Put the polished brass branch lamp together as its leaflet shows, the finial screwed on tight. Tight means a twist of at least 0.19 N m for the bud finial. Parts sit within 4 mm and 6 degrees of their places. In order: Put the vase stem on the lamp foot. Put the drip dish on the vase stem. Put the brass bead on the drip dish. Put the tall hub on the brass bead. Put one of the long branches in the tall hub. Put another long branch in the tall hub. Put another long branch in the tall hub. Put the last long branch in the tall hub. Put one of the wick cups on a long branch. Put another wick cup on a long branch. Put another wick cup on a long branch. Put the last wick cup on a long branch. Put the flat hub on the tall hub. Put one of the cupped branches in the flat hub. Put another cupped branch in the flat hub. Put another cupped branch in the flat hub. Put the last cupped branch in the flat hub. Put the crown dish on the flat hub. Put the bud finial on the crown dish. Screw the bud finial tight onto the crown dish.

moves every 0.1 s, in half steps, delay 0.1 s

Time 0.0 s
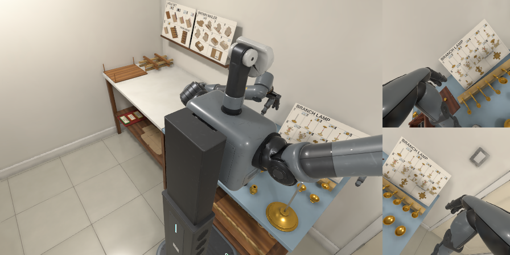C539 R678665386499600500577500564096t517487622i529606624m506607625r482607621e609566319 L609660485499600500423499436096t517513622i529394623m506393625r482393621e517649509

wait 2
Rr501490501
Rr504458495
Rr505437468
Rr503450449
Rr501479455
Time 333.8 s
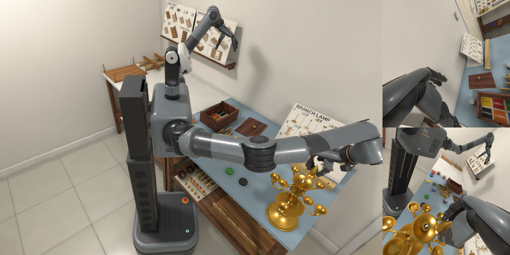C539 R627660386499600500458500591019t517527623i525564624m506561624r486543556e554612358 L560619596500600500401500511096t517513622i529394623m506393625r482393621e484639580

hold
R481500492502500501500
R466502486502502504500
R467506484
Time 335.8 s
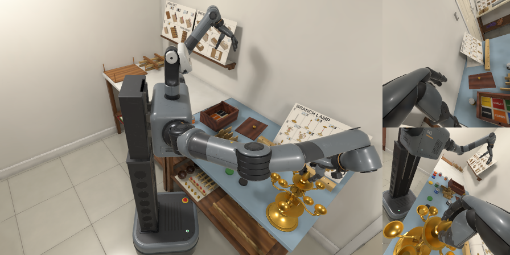C539 R620665384497600500459499591019t517527623i525564625m506561624r486543556e549613352 L559619596500600500401500511096t517513622i529394623m506393625r482393621e484639580

R500498500
hold
hold
hold
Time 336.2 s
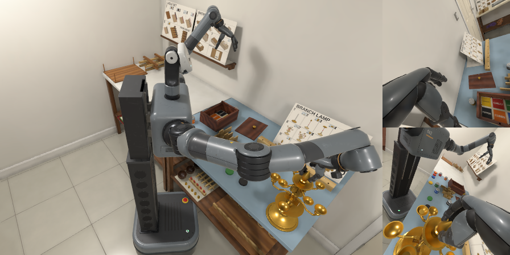C539 R620665384497600500459499591019t516527624i525563624m506561624r486543556e549613352 L559619596500600500401500511096t517513622i529394623m506393625r482393621e484639580

hold
hold
R500500497500520500500
R500500497500544500500
R500500497500568500500
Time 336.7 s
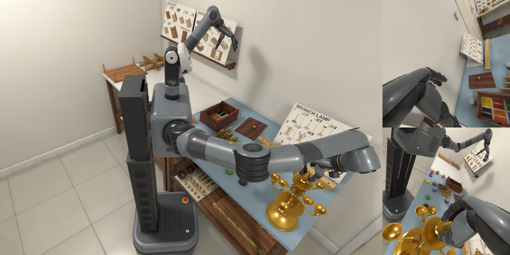C539 R620665384497600500469499595018t516527624i525563624m506561624r486543556e548612351 L559619597500600500401500511096t517513622i529394623m506393625r482393621e484639580

R500500497502588501500e427486448
R498500496502598501500
R498500496500596500500
R498500496501578498500
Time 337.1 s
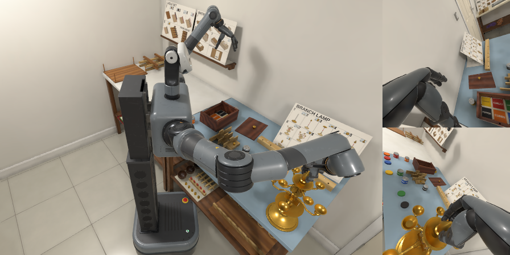C539 R620665384497600502532500595018t515527624i525563624m506561624r486543556e533610341 L559619596500600500401500511096t517513622i529394623m506393625r482393621e484639580

R497500498501556498500
R498500499501530498500
Rt504514496
R498500499500502500500
